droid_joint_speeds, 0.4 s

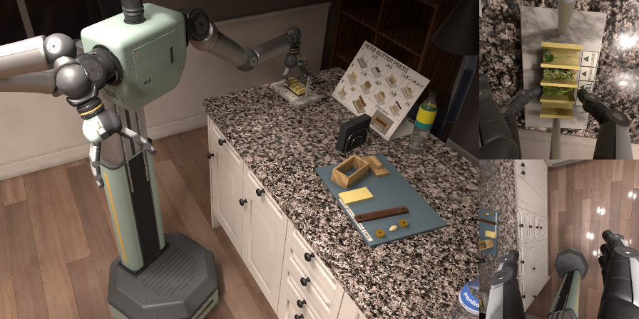R joints 40 114 -5 139 -75 26 -104, 380 -384 451, 43 8 -90, -38 -89 -26, 126, tips 0 -75 145, 23 74 147, 0 74 147, -23 74 147. L joints 14 43 81 49 15 -96 -31, 193 840 64, 17 -6 -98, -39 -92 -1, 57, tips 0 38 145, 23 -102 130, 0 -37 147, -23 -102 129. Torso joints 923. Base. Camera 1122 -934 1187, -45 63 -63, 81 58 1

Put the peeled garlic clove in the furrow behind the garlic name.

[0.00, 0.00, 0.00, 0.00, 0.00, 0.00, 0.00, 0.00, 0.000, 0.000, 0.000, 0.000, 0.000, 0.000, 0.000, 0.000, 0.000, 0.000, 0.000, 0.000, -0.01, 0.01, -0.07, 0.21, 0.03, -0.22, 0.02, 0.54, 0.000, 0.000, 0.000, 0.000, 0.000, 0.000, 0.000, 0.000, 0.000, 0.000, -0.008, -0.005, 0.000, 0.000, 0.000, 0.000]
